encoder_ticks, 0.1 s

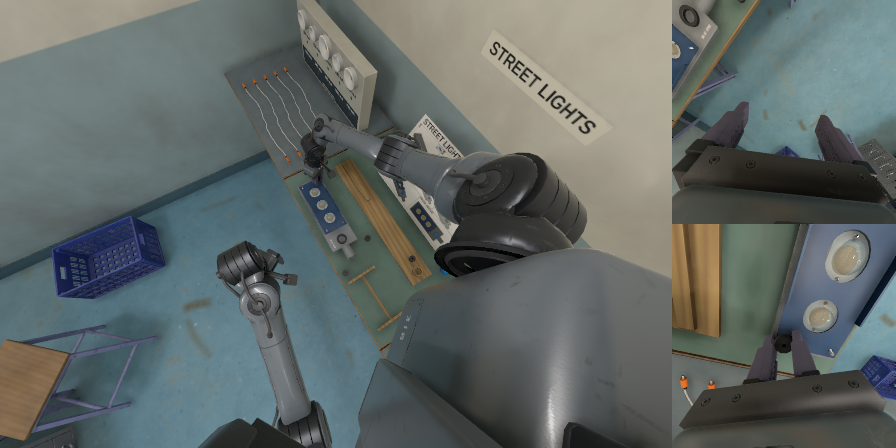R joints 28 36 -15 43 -63 -46 61, 476 -493 855, 1 0 -100, 16 99 0, 24. L joints 14 -7 -44 99 12 -115 34, 388 -53 1056, 0 0 -100, 0 100 0, 94. Torso joints 620. Base. Camera 183 -50 1726, 15 -31 -94, -91 -42 0
2365,2455,1878,2534,1334,1524,2746,24,2208,1967,1542,3179,2181,742,2436,94,620,0,0,2048

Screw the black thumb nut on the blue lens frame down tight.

2345,2423,1976,2536,1349,1453,2991,18,2208,1967,1542,3178,2181,742,2436,94,620,0,0,2048
